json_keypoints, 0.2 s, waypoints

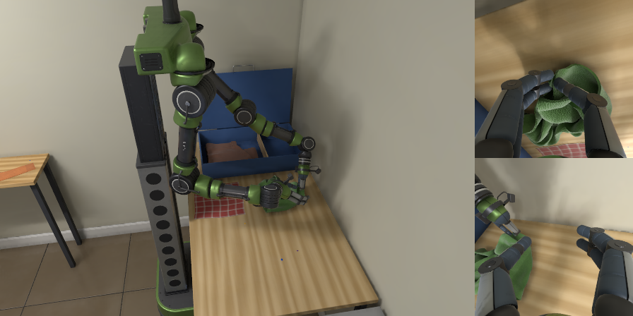R 498 -207 983, 84 22 -50, 26 -97 0, 71, tips 0 -45 146, 12 43 147, -12 44 146. L 588 -3 826, 0 0 -100, -34 -94 0, 0, tips 0 8 142, 12 -9 145, -12 -10 145. Base. Camera 64 -1236 1963, 12 80 -59, 99 -16 -1
{"right": {"points": [397.7, -233.0, 1043.0, 486.4, -162.6, 982.6, 509.6, -250.6, 982.7], "thumb": [0.0, -44.7, 145.5], "index": [11.5, 43.4, 146.5], "middle": [-11.5, 43.5, 146.4]}, "left": {"points": [588.3, -3.1, 945.7, 585.0, -12.1, 825.7, 591.8, 6.8, 825.8], "thumb": [0.0, 7.7, 142.0], "index": [11.5, -8.8, 144.9], "middle": [-11.5, -10.2, 144.7]}, "base": [0.0, 0.0, 0.000]}

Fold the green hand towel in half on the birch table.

{"right": {"points": [397.5, -232.5, 1075.4, 486.1, -161.9, 1015.0, 509.4, -250.2, 1015.1], "thumb": [0.0, -44.4, 145.5], "index": [11.5, 43.7, 146.6], "middle": [-11.5, 43.9, 146.4]}, "left": {"points": [587.9, -2.8, 978.9, 584.7, -11.7, 858.9, 591.5, 7.0, 859.0], "thumb": [0.0, -9.5, 132.8], "index": [11.5, 6.7, 137.7], "middle": [-11.5, 5.5, 137.5]}, "base": [0.1, -0.2, 0.000]}
